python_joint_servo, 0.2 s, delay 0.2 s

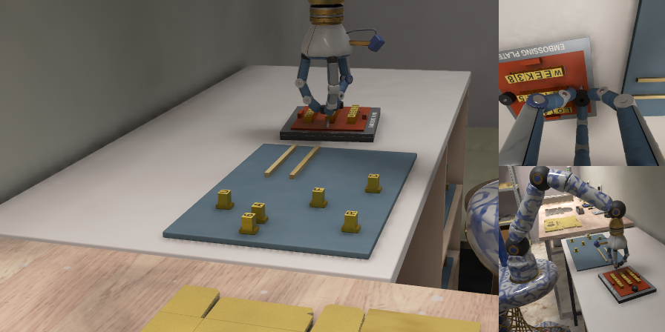R joints 14 25 -9 97 5 58 -83, 498 -170 62, 0 0 -100, 53 85 0, 20, tips 0 -18 146, 15 9 146, -15 10 146. Torso joints 462. Base. Camera 165 1185 395, 32 -90 -31, -94 -33 -3
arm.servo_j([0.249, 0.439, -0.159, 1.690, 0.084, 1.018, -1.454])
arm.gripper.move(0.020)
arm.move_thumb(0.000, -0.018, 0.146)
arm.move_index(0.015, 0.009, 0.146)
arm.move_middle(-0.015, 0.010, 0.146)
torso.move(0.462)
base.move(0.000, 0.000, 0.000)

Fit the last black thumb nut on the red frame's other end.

arm.servo_j([0.254, 0.448, -0.157, 1.708, 0.086, 0.991, -1.459])
arm.gripper.move(0.005)
arm.move_thumb(0.000, -0.010, 0.142)
arm.move_index(0.004, 0.002, 0.140)
arm.move_middle(-0.004, 0.004, 0.141)
